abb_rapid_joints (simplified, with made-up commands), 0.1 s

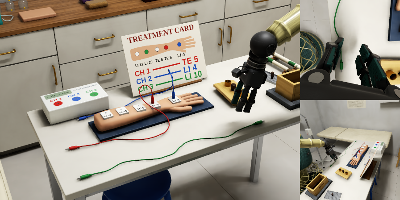R joints 145 39 40 126 116 49 16, 616 -133 93, 18 16 -97, 73 -69 2, 40. Torso joints 445. Camera 24 1071 885, 56 -66 -51, -78 -63 -3
MoveAbsJ [145.4,39.0,39.5,125.6,115.7,49.4,16.3], v10, fine, tool0;
g_MoveTo 40.4;
Set_torso [445.2];

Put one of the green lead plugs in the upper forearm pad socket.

MoveAbsJ [144.1,39.5,40.2,126.4,118.7,58.4,3.5], v300, fine, tool0;
